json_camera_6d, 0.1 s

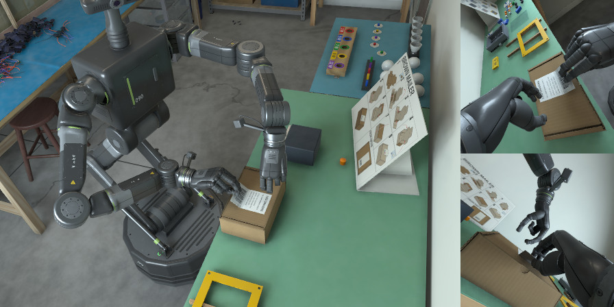R 18 116 1202, 79 59 14, 50 -51 -70, 0, tips 14 41 124, 23 53 125, 6 51 126, -10 43 56, -22 42 51. L 116 80 1184, 12 52 84, 15 -85 51, 36, tips 15 -21 124, 23 -72 125, 6 -72 125, -10 -40 67, -22 -39 60. Base. Camera 1825, -9 -70 -70
{"right": {"position": [0.018, 0.116, 1.202], "rotation": [0.341, -0.625, 0.702, 0.502, -0.510, -0.699], "gripper": 0.000, "thumb": [0.014, 0.041, 0.124], "index": [0.023, 0.053, 0.125], "middle": [0.006, 0.051, 0.126], "ring": [-0.010, 0.043, 0.056], "little": [-0.022, 0.042, 0.051]}, "left": {"position": [0.116, 0.080, 1.184], "rotation": [-0.982, -0.069, 0.177, 0.151, -0.849, 0.506], "gripper": 0.036, "thumb": [0.015, -0.021, 0.124], "index": [0.023, -0.072, 0.125], "middle": [0.006, -0.072, 0.125], "ring": [-0.010, -0.040, 0.067], "little": [-0.022, -0.039, 0.060]}, "base": [0.000, 0.000, 0.000]}

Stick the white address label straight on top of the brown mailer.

{"right": {"position": [0.020, 0.117, 1.201], "rotation": [0.350, -0.622, 0.700, 0.495, -0.512, -0.702], "gripper": 0.000, "thumb": [0.014, 0.052, 0.120], "index": [0.022, 0.047, 0.122], "middle": [0.005, 0.044, 0.121], "ring": [-0.010, 0.042, 0.056], "little": [-0.021, 0.042, 0.051]}, "left": {"position": [0.107, 0.104, 1.172], "rotation": [-0.982, -0.066, 0.179, 0.150, -0.848, 0.508], "gripper": 0.036, "thumb": [0.015, -0.021, 0.124], "index": [0.024, -0.072, 0.126], "middle": [0.006, -0.073, 0.125], "ring": [-0.011, -0.040, 0.066], "little": [-0.021, -0.039, 0.059]}, "base": [0.000, 0.000, 0.000]}
